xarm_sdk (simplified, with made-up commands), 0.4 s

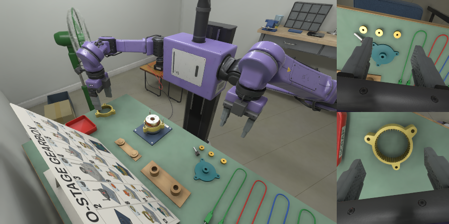R 516 -172 70, 0 0 -100, -85 -53 0, 90. L 361 355 151, 0 0 -100, 0 100 0, 60. Camera 770 424 501, -59 -49 -64, -66 75 3
right.set_servo_cartesian([516.4, -172.0, 70.2, -179.9, -0.1, -58.2])
right.set_gripper_position(811)
left.set_servo_cartesian([361.1, 355.5, 151.2, 179.9, 0.1, 179.9])
left.set_gripper_position(540)

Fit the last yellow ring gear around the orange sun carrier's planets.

right.set_servo_cartesian([516.9, -172.7, 26.1, -179.8, -0.1, -58.2])
left.set_servo_cartesian([361.2, 355.4, 151.1, 179.9, 0.0, 179.9])
